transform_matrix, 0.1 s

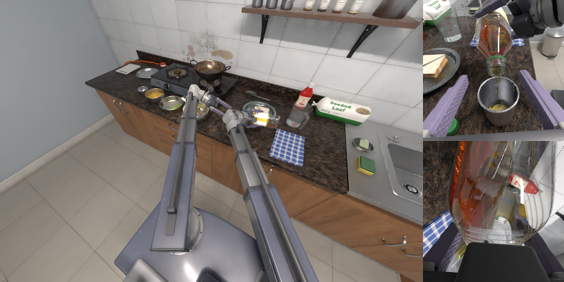R 723 107 1008, 77 -49 -41, 53 13 84, 74. L 689 299 1010, 16 -90 -40, -98 -18 0, 80. Camera 28 40 1564, 56 32 -77, 49 -87 0
right matrix: 0.357 0.533 0.767 0.723 0.860 0.134 -0.493 0.107 -0.366 0.836 -0.410 1.008; gripper: 0.074
left matrix: 0.071 -0.984 0.163 0.689 -0.395 -0.178 -0.901 0.299 0.916 0.000 -0.401 1.010; gripper: 0.080

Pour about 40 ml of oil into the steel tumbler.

right matrix: 0.358 0.530 0.769 0.723 0.859 0.135 -0.493 0.107 -0.365 0.837 -0.407 1.008; gripper: 0.071
left matrix: 0.071 -0.984 0.162 0.688 -0.395 -0.177 -0.901 0.298 0.916 0.000 -0.401 1.010
